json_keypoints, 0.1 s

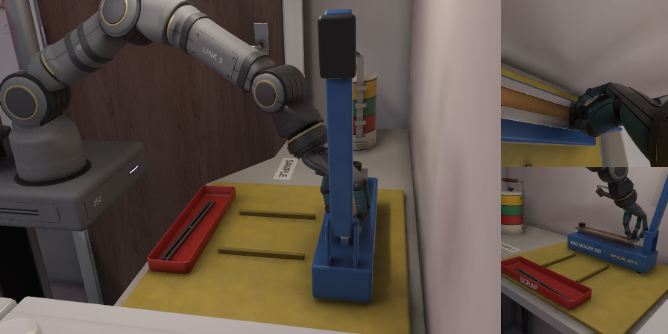R 655 -135 112, -2 2 -100, 89 -46 -3, 13, tips 9 27 103, 26 52 104, 3 54 104. Base. Camera 716 -824 491, -26 89 -39, 97 25 -7
{"arm": {"points": [656.9, -137.1, 232.1, 640.0, -127.1, 112.6, 669.3, -142.1, 111.7], "thumb": [9.2, 27.4, 102.8], "index": [25.7, 51.8, 103.8], "middle": [2.7, 54.1, 104.4]}, "base": [0.0, 0.0, 0.000]}

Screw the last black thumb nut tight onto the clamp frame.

{"arm": {"points": [657.3, -134.6, 235.8, 652.2, -125.4, 115.8, 662.2, -144.0, 115.8], "thumb": [17.1, 48.4, 94.8], "index": [16.7, 39.9, 98.8], "middle": [3.7, 45.1, 101.4]}}
